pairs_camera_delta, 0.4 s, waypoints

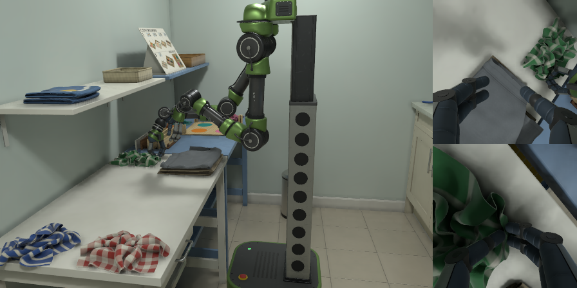R -329 66 2105, 3 96 28, 78 -19 59, 1, tips 0 -8 142, 12 10 144, -12 10 144. L -220 -41 1845, -34 88 34, -40 -46 79, 46, tips 0 32 146, 12 -31 147, -12 -31 147. Base. Camera 1451, -3 -96 -28

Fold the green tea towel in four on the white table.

R: position x=+1 y=+2 z=+1 rotation rx=+0.1 ry=-0.1 rz=+0.2 grip=+18 thumb thumb_x=+0 thumb_y=-11 thumb_z=+4 index index_x=+0 index_y=+9 index_z=+2 middle middle_x=+0 middle_y=+9 middle_z=+2 | L: position x=-1 y=+0 z=+1 rotation rx=-0.1 ry=+0.0 rz=+0.2 grip=+1 thumb thumb_x=+0 thumb_y=+0 thumb_z=+0 index index_x=+0 index_y=+0 index_z=+0 middle middle_x=+0 middle_y=+0 middle_z=+0 | base forward=-1 left=+0 turn_left=+0.0
